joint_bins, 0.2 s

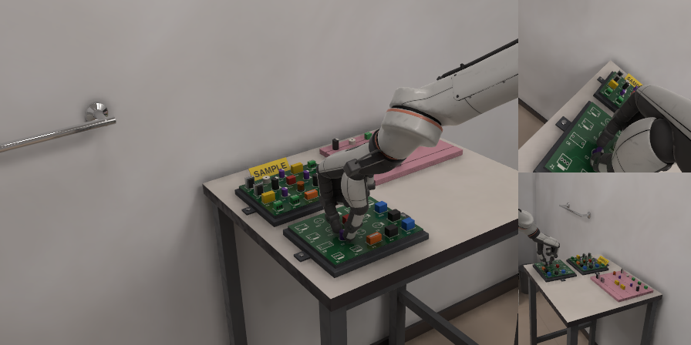R joints -29 5 117 -43 28 44, 588 250 47, 5 1 -100, 99 11 5, 1, tips 22 50 177, 24 82 178, 10 64 90, -14 61 80, -31 60 72. Torso joints 348. Base. Camera -234 803 654, 81 -39 -44, -46 -88 -8

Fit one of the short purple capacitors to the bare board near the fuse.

128 128 128 128 128 128 6 128 125 128 128 131 128 128 128 128 128 128 128 128 128 128 128 128 128 128
